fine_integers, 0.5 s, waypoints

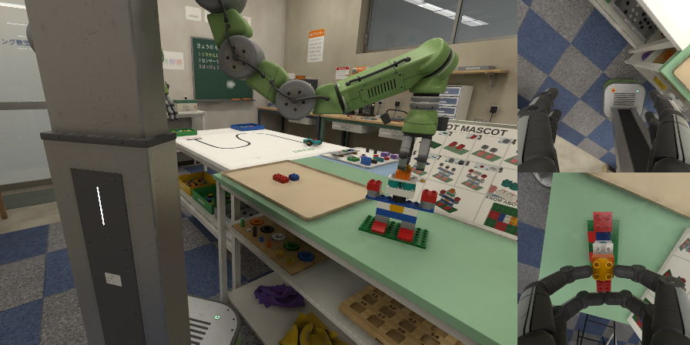R 98 -692 177, 0 0 -100, 95 -32 0, 25, tips 19 -21 131, 18 20 130, -18 6 124, -18 -6 124. L 397 230 242, 0 0 -100, 0 -100 0, 126, tips 18 74 147, 18 -74 147, -18 -74 147, -18 74 147. Base. Camera -630 -495 369, 92 25 -30, 27 -96 1
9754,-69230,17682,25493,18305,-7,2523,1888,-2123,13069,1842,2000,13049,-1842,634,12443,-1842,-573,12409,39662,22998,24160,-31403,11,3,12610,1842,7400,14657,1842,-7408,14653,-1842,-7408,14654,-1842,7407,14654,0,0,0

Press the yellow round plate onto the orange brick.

9739,-68951,16195,25617,18248,55,1034,1868,-451,12182,1842,-423,11662,-1842,-344,11860,-1842,327,12009,39651,23030,24160,-31406,13,-3,12610,1842,7400,14657,1842,-7408,14653,-1842,-7408,14653,-1842,7407,14654,-1,2,2
